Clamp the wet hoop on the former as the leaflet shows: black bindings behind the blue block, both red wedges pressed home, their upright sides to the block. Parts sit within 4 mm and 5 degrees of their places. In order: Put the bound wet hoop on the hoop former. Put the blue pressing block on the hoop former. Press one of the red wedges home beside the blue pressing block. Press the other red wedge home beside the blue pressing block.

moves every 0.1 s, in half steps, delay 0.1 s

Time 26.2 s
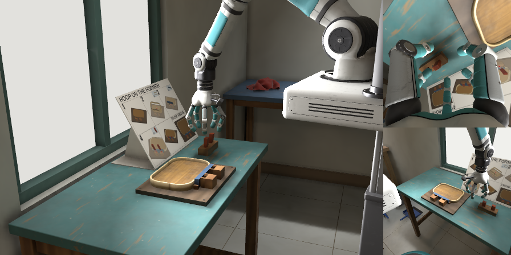C516 R512611632500600500407500538075t500447647i542487647m524534647r476534647l459487647e557469583

R509540566t500511500i494502500m497496500r503496500l506502500
R506544534t500511500i495502500m498497500r502497500l505501500
R504528511t500511500
Rt500503499i493502498m496495498r504495498l507502498
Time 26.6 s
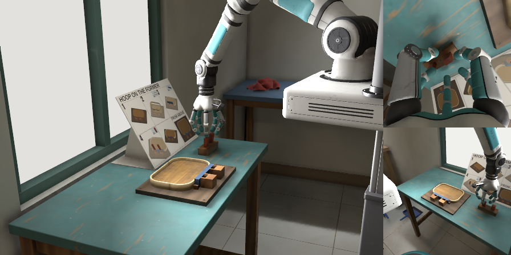C516 R513620644500600500407501538056t500461647i533490647m520528647r480528647l467489647e557480592

Rt500511496i482506492m489485493r511485493l518506492
R501498498t500502500i500499500m500501500r500501500l499500500
R500500500t500503499i497501499m499498499r501498499l503501499
R499514497t500496502i506498503m503505503r497505503l494498503
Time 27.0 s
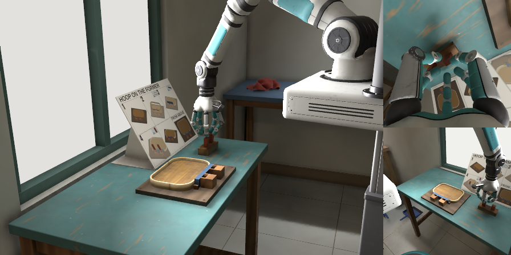C516 R513620644500600500407500538039t500468645i524492644m515521644r485521644l476492644e556480592

R501528494t500501501i499500502m500499502r500499502l501500502
R500532496
R501524498t500504501i497501501m498497501r502497501l503501501
R503514499t500504500i495502500m497496500r503496500l504502500
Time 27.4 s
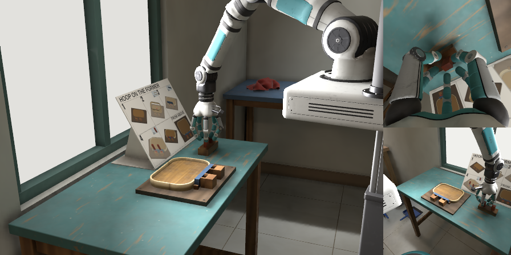C516 R513626643500600500407500538041t500468646i525492647m516522647r484522647l475492647e555484593

R503504499t500505500i495502500m497496500r503496500l505502500
Rt500505500i495502500m497496500r503496500l505502500
Rt500505500i495502500m497496500r503496500l505501500
Rt500505500i495502500m497496500r503496500l505502500
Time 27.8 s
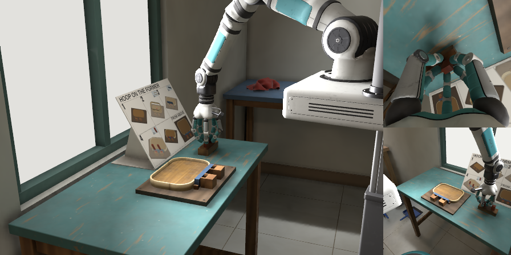C516 R513627643500600500407500538030t500474647i520494647m513518647r487518647l480494647e555485594

Rt500505500i495502500m497496500r503496500l505502500
Rt500505500i497501500m497496500r503496500l501500500
Rt500505500i499500499r504495500
Rt500505500m500500499r501499499
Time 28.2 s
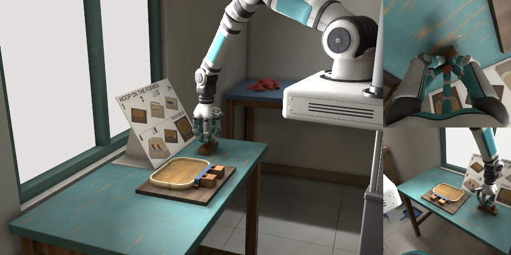C516 R513627643500600500407500538020t500480647i518495648m510514647r490514647l482494648e555485594

Rt500505500r500500499
R503500499t500505500
Rt500505500
R503486499t500506496i489503494m494492495r506491494l511504494
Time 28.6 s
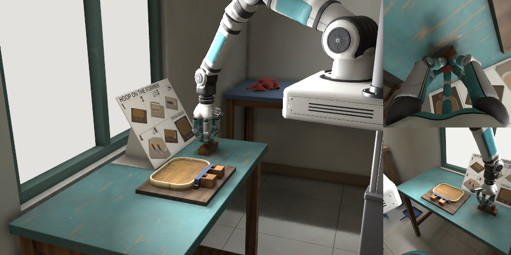C516 R513627643500600500407500538017t500485647i518495647m510515646r490514647l482494647e555485594

R503466499t500516489i475507484m485479484r515478483l526508483
R501440494t500525481i465511472m479470472r521469471l536511471
R500418485t500526480i464511469m481471472r520470470l537511469
R498414462m483472474r518471472
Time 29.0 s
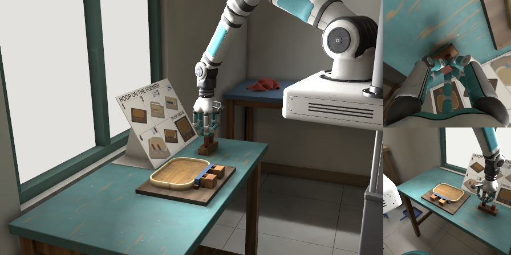C516 R513619643500600500408500538010t500487646i516495646m506511644r494511645l484495646e556480592

R498428433i464511470m484472474l536511470
R496448408
R497466397
R495480392
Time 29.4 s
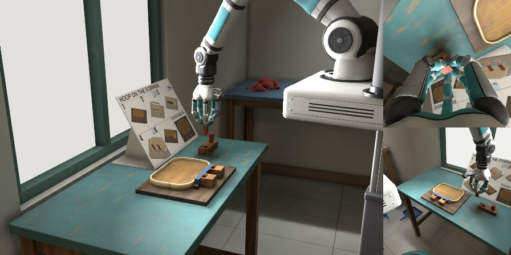C516 R512605627500600501408500538009t500487645i515496645m506511644r494511645l484495646e559466581

R496490390
R496496390
R498498391i464510470m485472475r517470473l536510470
R498498391
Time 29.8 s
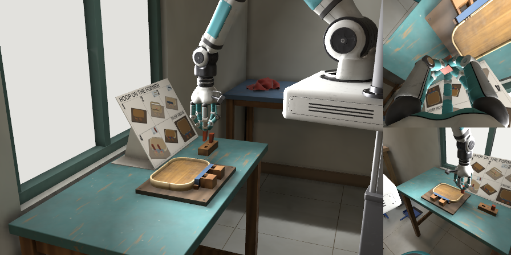C516 R511603604500600501408500538009t500487645i515496645m506511644r494511645l484495646e558457570

R498500391
R498502391
R498504391t500526480m486471475r516470473
R497512393
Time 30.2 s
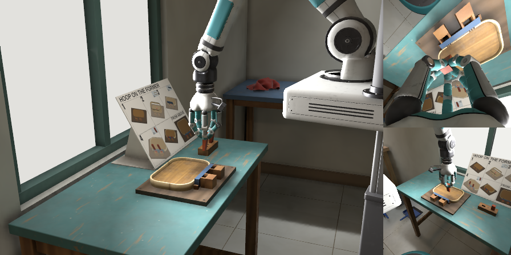C516 R510604580500600501408500538009t500487645i515496645m506511644r494511645l484495646e556453558

R498524395
R498536413497502501500
R499544445
R500536476m487471475r515470473l536510469
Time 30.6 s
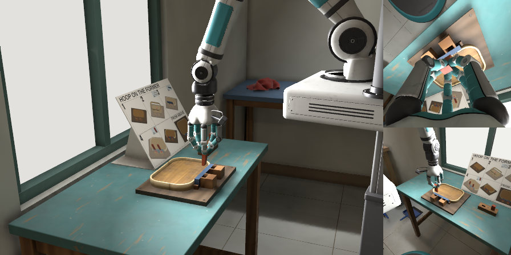C516 R509610560500600501408500539009t500487645i515495645m506511644r494511645l484495646e551454548

R503518493
R504502500
Ri464511469m488471476r514470473
hold
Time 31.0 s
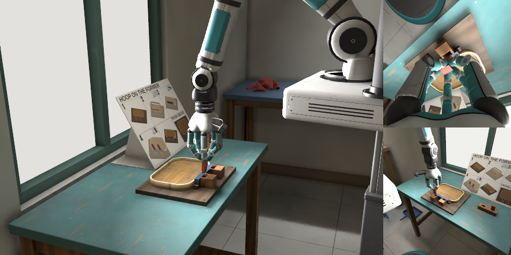C516 R509614558500600500408500539009t500487645i515495645m506511644r494511645l484495646e547457548

R502504501
R502514501
R503524499
R503530499
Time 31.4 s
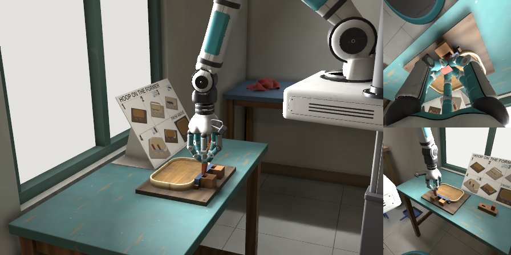C516 R509616558500600500408500539009t500487645i515496645m506511644r494511645l484495646e546458548

R502530501t500527479m489471477r513470474l537510469
R501528503
R501526503
R502524501
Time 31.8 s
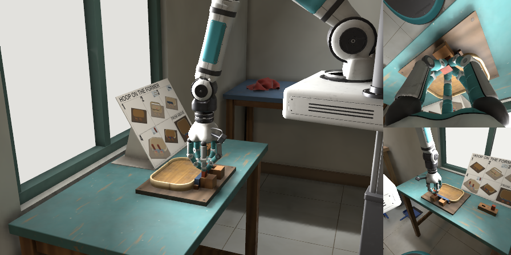C516 R509622558500600500408500539009t500487645i516496645m506511644r494511645l484495646e542463549

R502522501
R502518501i463511468m490471477
R504516500t500525481i465511470m482472472r519471471l536511470
R504516500
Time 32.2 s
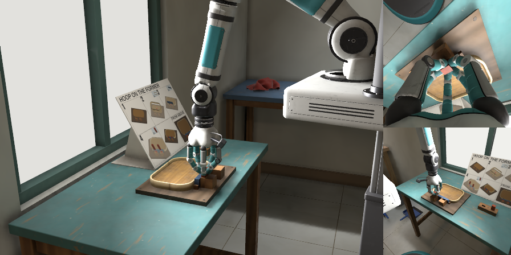C516 R508625558500600500408500539009t500487645i515496645m506511644r494511645l485495646e539466550

R504508500
R504496500
R504490500
hold
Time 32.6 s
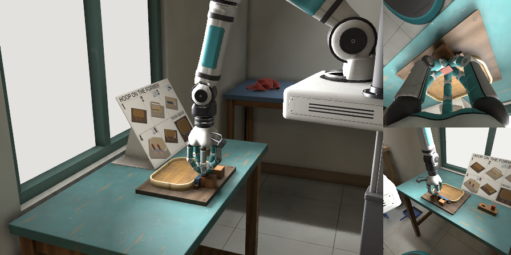C516 R509625558500600500408500539009t500487645i515496645m506511644r494511645l484496646e540466550

R504490500
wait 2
R503494499t500513491i480506487m490484488r511483487l520506487
R503496499t500499500i499500500m500499500r500499500l501500500
Ri501500500m500501500r500501500l499500500
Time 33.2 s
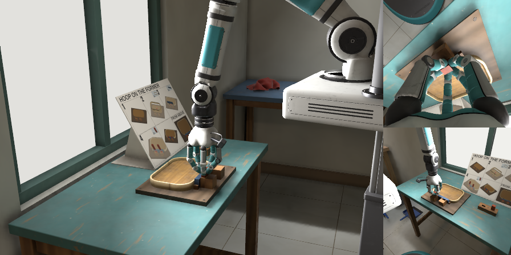C516 R509625558500600500408500539010t500487645i516496645m506512644r494512645l484496646e540466550

R504492500
R504472500t500500499i500500499m500500499r500500499l500500499
R504448506i500500499
R506436534t500495499i504498499m503502499r497502499l497498499
